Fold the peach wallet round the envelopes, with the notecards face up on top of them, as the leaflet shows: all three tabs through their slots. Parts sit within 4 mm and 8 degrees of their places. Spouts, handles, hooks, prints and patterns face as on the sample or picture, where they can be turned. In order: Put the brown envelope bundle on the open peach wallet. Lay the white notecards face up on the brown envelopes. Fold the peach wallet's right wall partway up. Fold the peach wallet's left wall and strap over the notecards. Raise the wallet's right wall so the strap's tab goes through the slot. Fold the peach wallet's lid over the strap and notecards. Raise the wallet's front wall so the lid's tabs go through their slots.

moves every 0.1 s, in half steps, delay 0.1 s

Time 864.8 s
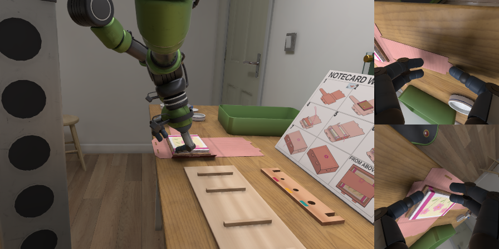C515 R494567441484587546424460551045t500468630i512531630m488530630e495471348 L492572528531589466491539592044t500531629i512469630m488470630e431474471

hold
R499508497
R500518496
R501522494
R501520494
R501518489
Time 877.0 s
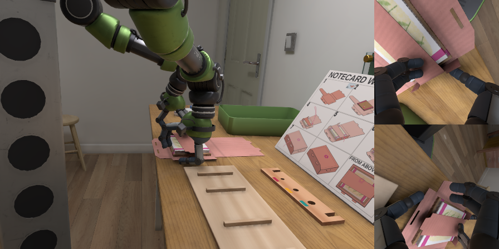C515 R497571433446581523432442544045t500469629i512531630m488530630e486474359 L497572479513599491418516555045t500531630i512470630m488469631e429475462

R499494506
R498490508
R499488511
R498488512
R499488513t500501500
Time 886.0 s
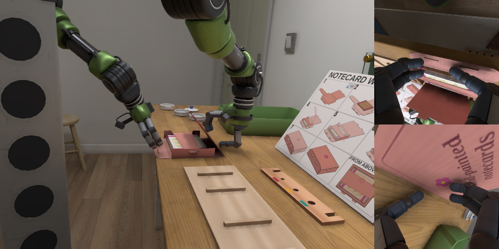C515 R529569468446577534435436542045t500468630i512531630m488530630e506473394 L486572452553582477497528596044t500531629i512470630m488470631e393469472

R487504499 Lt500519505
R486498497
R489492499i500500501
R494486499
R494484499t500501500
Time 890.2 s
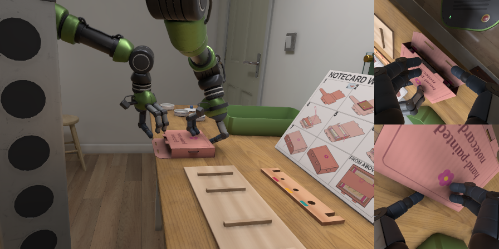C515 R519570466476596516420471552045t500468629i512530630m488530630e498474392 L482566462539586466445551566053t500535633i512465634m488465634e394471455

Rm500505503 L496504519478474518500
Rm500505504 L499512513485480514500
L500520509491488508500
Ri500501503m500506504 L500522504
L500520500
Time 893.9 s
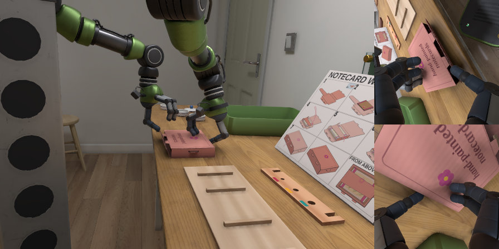C515 R519570467476596516420471552046t500468629i512530630m488531631e498474392 L489560469548573451438567540053t500534634i512464635m488464636e405473450

Ri500503503m500501502 L514506499t500501501
L511510501t500502501
L509510500t500503501
L511506501499500497500t500503501
Rm500500502 L512504502t500503501
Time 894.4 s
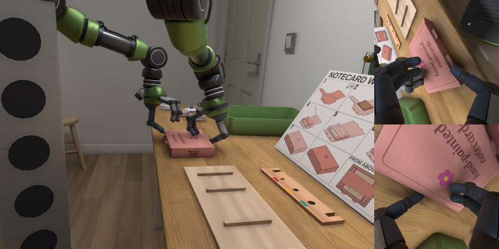C515 R519570467476596516420471552046t500468629i512530630m488532631e498474392 L492561469548573451438567540053t500535634i512464635m488464636e407473452

R498512496 Lt500503501
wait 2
L506500501
Rm500499502
hold
R498508496t500499501i500505504m500501503 L502500501
R498498499i500506504 L496498500
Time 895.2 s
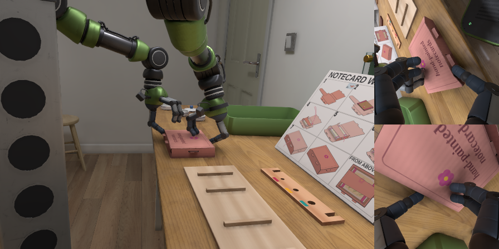C515 R519570467476596516420471552046t500468629i512530630m488531631e498474392 L492561469548573451438568540056t500537635i512464635m488464636e407474452

R500488500498500499500 L488496498
R502478501499500502500m500502501 L475490495
R506464497501500503500t500497503i500502502m500503502 L467478497t500502503i500498503m500498503
R513450485502500504500i500499500m500502501 L466462508t500501502
R517442475502500504500t500496505i500501502m500503503 L467450518t500503504i500496505m500496505
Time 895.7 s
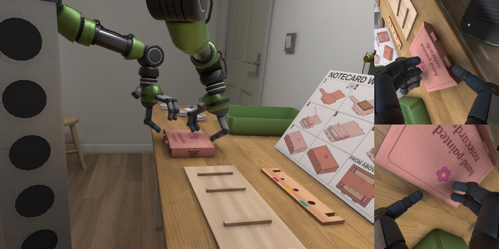C515 R520565467475596516420471553052t500466631i512536635m488534634e498474391 L488559469549572451439568540059t500539637i512463637m488463637e404473450

R518440469502500504500 L471446523t500502503
R520440470502500504500t500496505i500503505m500504505 L473446524t500503505i500497505m500496505
R520442470502500504500 L473446526t500502504i500498504
R520442470502500504500t500496506i500503506m500504506 L472446525t500504505i500497505m500497505
R519442471 L470446524
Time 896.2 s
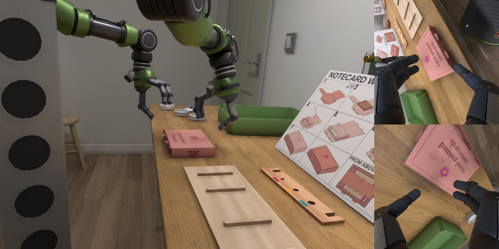C515 R525552460473594518421467552062t500460638i512539639m488539639e496475381 L482546475549572451439568540069t500543642i512458644m488457644e401471443

R514452476501500503500 L476456518
R508472486 L487474511t500500501
hold
hold
R500500500
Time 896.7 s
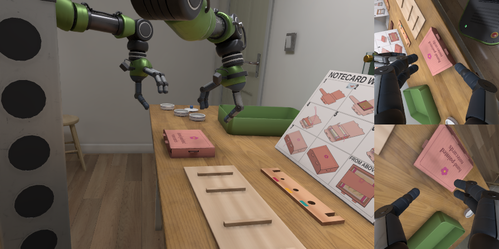C515 R527544456471594519422466552066t500458642i512541643m488541643e494475377 L478539478549572451439568540073t500546645i512456646m488456647e401470439

hold
L498500499
hold
R498498496
hold
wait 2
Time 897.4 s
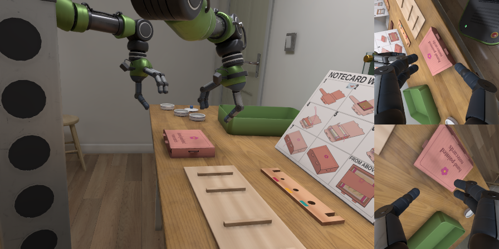C515 R527544456471594518422466552066t500458642i512541643m488541643e494475377 L478539478549572451439568540073t500545645i512456646m488456647e402470439

hold
hold
hold
hold
hold
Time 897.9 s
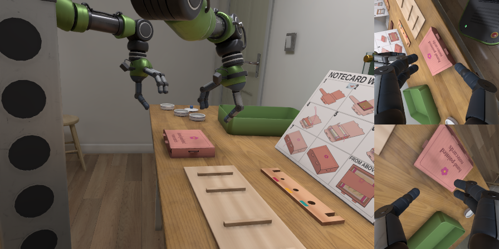C515 R527544456471594518422466552066t500458642i512541643m488541643e494475377 L478539478549572451439568540073t500545645i512456646m488456647e402470439

hold
hold
hold
hold
hold
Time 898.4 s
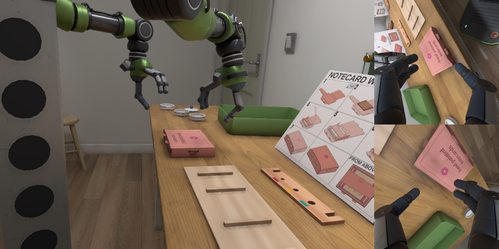C515 R527544456471594518422466552066t500458642i512541643m488541643e494475377 L478539478549572451439568540073t500545645i512456646m488456647e402470439

done
